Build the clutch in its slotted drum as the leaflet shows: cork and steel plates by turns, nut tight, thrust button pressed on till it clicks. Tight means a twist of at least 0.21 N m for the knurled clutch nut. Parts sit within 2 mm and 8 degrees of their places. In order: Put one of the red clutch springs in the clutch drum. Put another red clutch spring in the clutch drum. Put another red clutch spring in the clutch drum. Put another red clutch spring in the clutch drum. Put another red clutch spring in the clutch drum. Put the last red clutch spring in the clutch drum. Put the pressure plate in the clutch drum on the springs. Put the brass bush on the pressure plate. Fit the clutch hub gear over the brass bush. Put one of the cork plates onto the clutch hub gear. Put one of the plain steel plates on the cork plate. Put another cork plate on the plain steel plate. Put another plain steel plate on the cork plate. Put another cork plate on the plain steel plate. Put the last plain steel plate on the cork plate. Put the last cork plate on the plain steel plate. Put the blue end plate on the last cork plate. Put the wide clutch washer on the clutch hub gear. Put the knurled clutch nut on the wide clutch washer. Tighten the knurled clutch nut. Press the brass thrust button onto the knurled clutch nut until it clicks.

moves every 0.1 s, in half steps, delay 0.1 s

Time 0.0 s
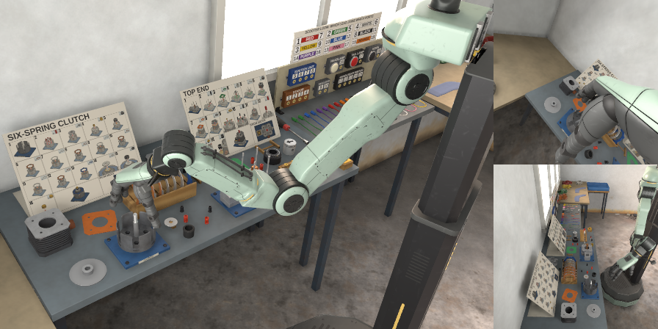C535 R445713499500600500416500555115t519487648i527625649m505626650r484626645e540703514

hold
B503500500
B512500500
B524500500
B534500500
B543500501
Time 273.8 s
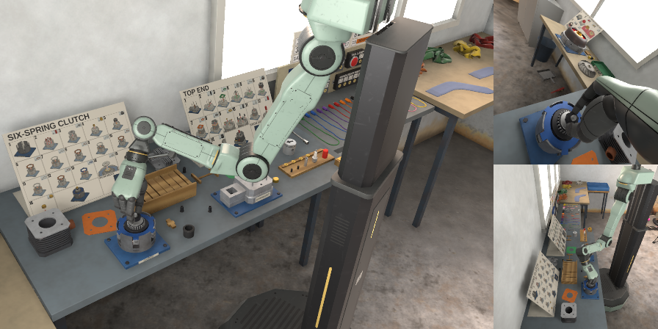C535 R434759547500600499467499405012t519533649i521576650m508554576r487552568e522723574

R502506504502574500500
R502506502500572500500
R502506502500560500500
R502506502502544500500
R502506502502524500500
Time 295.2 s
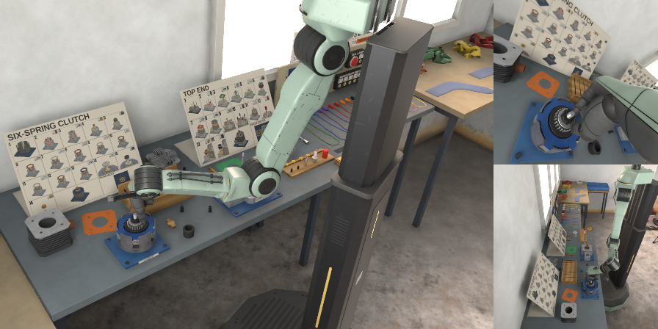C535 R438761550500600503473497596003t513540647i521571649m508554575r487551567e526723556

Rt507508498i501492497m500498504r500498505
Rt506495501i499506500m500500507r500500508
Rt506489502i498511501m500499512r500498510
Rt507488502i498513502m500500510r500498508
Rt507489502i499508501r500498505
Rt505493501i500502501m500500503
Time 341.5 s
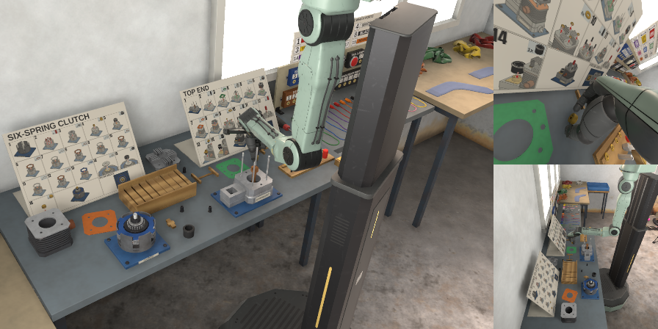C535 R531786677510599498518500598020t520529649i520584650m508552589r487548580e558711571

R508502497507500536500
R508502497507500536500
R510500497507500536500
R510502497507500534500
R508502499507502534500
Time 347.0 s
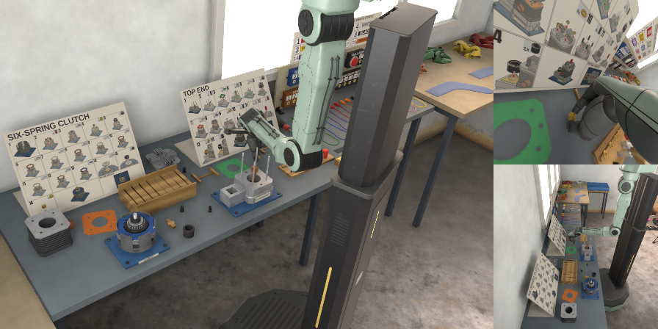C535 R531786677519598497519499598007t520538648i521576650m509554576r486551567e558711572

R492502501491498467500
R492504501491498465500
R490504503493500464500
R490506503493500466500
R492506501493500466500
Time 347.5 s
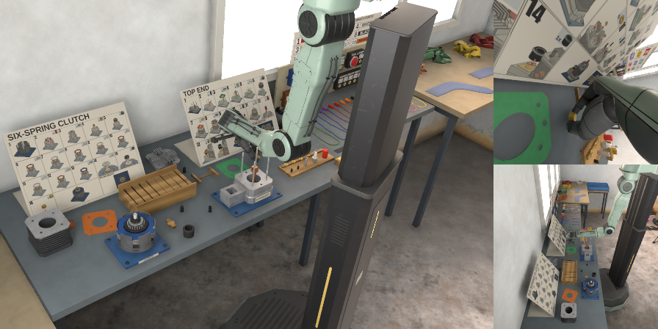C535 R531786677550586491518500598007t520538648i521576650m509554576r486551567e549710583

R494504500493500468500
R494504500494500470500
R494504500494500474500
R496502500496500480500
R498500500499500490500
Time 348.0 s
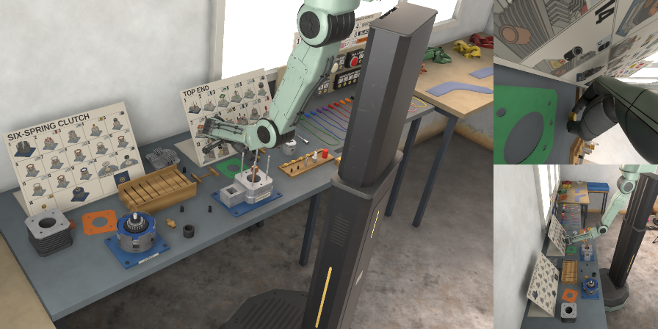C535 R530787677574567487518500598007t520538648i521576650m509554576r486551567e536705597

R500500500
R500500500498500500500
hold
hold
R500502500
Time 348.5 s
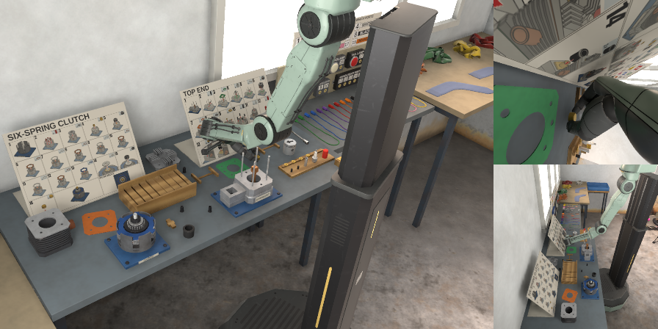C535 R530787677574566486518500598007t520538648i521576650m509554576r486551567e535704597

R500504500
R500506500
R500506500t501513496
R500504500t501506499i501494499
Rt500499500i500501500
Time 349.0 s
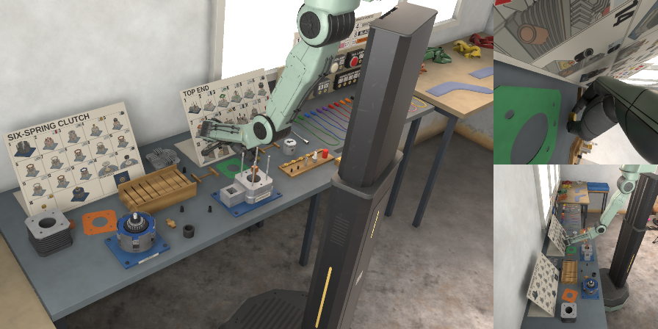C535 R530788677574566486518500598007t520538648i521576650m509554576r486551567e534704598

hold
hold
Rt500500499i500501500
Rt500499500i500502500
Rt500494500i499506500m500500501r500499501
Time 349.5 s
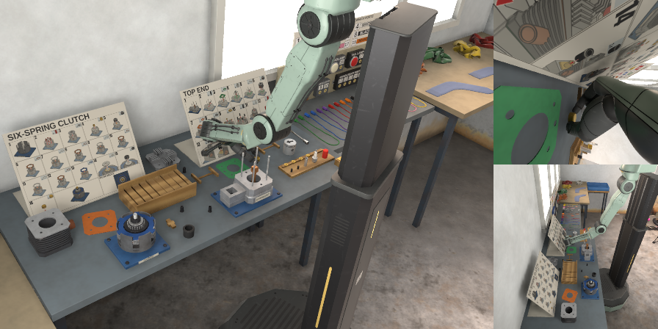C535 R530788677574566486518500598011t520536648i521578650m509554576r486551567e534704598

Rt500493500i499507500m500498504r500498506
Rt500494500m500500507r500497508
Ri500501500m499500507r500498508
Rm499500507r500499506
Rm500499506r500500504
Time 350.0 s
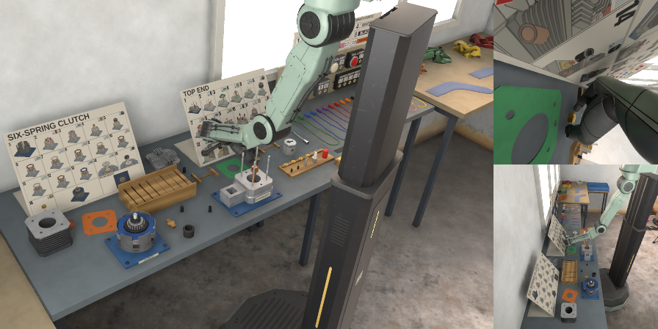C535 R530788677574566486518500598020t519529648i520584650m508553584r487548577e534704598

Rr500500503
Rm500500503
Rt500499500i500501500
R500500500502500504500
R502496500503498510500
R504494498503496518500
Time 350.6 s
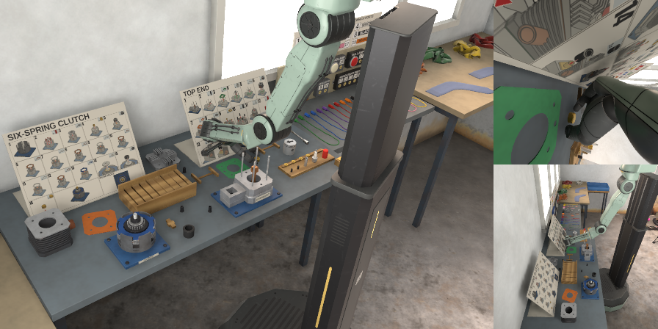C535 R530788677573567487518500598021t519528648i520584650m508552589r487548579e536705596

R506492498504496524500
R508490497504496528500
R508490499504496530500
R508494499504494530500
R508496497506494530500
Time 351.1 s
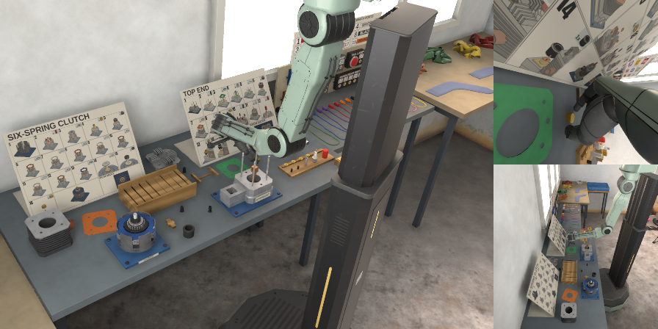C535 R531786677554584492513500599021t519528648i520585650m508552589r487548579e549709583

R506498498507494532500
R506498498507494532500
R508498497506494530500
R508498497506494528500
R504498500504496522500
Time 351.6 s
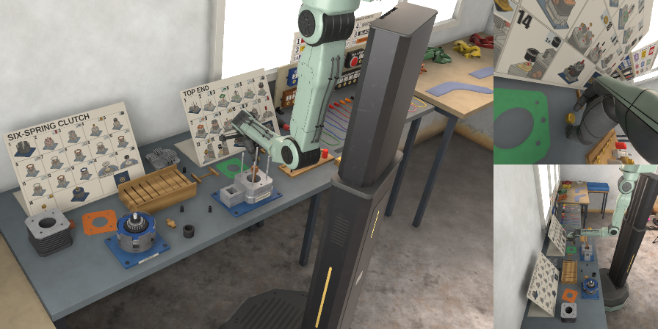C535 R531786676528596500508498600021t519528648i520585650m508552589r487548579e558711571

R502500500503496516500
R502500500503498508500
hold
hold
R502502500500500500500
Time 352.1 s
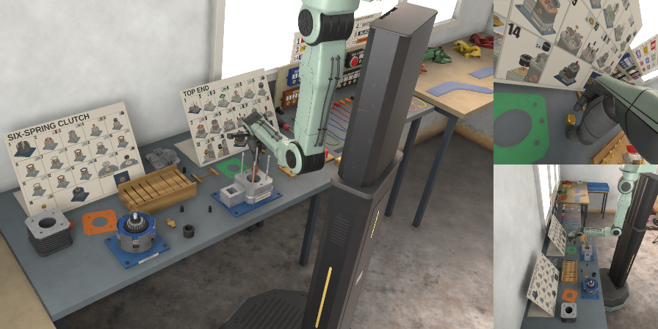C535 R531786677518598502506497600021t519528648i520585650m508552589r487548579e559711569

hold
Rt500501500i499499500
R500506498t500500501
R500510498t500504500i500496500m500500499r500500499
R500508500t500500501i500499500m500500501r500500501
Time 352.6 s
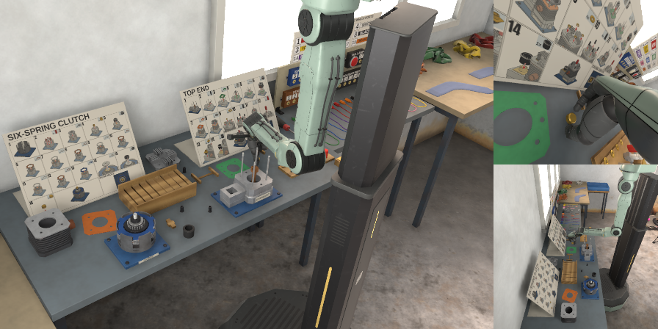C535 R531787676518598502506497600021t519528649i520584650m508552589r487548579e559710569

Rt500504500i500496500m500500501
Rt501505500i501496500r500500501
Rt501506500
Ri501495500
Rt501507499i500496500
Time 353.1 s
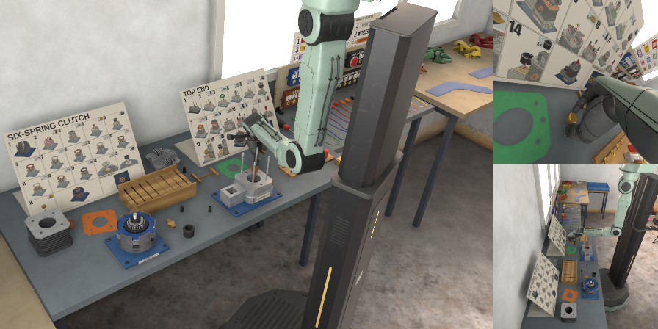C535 R531787676518598502506497600016t518530649i521579650m508552590r487548580e559710569

Rt501507499i500496500
Rt501507499i500495500
Rt501506500i500495500
Ri500495500
Rt501502500i500498500
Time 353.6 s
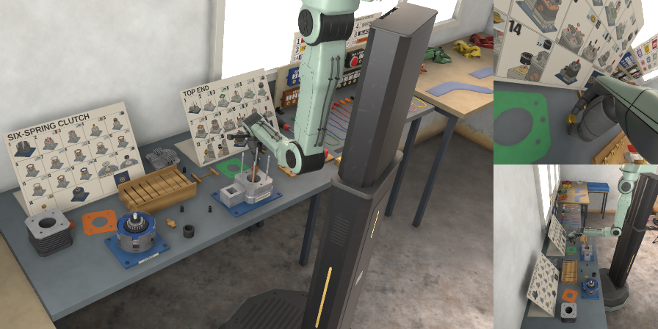C535 R531787676518598502506497600010t518534649i521573651m508552590r487548580e559711569

Rt502507498i501494498m500500498r500500498
Rt502512496i502490496m500499496r500500496
Rt502515496i502488496
Rm500500496r500500496
Rm500500496r500500497
Rt503514497m500500496r500500497
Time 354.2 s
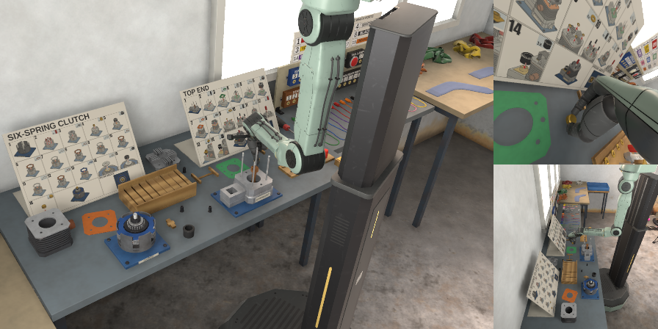C535 R531787676518598502506497600008t518534648i521571650m508552585r487548575e559711569

Rm500500496r500500497
R500504500
R500498500t503515496i502488496m500500496r500501497
R500492502
R500488502m500500497r500501497
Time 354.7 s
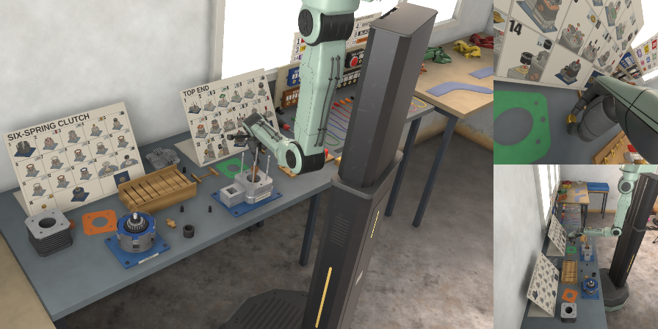C535 R531787676518598502506497600008t519535648i521572650m508552579r487549571e559711569

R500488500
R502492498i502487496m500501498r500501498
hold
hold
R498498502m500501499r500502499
